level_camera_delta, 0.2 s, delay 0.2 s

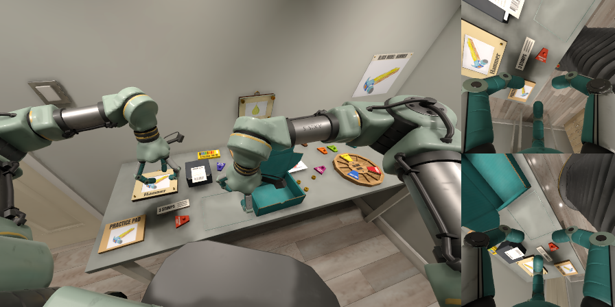R 30 409 267, -4 99 15, -73 8 -68, 48, tips 0 -32 132, 28 16 132, -28 16 132. L -226 409 329, 4 99 -15, 96 -8 -28, 48, tips 0 32 133, 28 -16 133, -28 -16 133. Base. Camera 639, 0 67 74, 100 0 0

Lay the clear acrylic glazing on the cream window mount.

R500546500500500500501t500500500i500500500m500500500 L500546500500500500501t500500500i500500500m500500500 B500500500
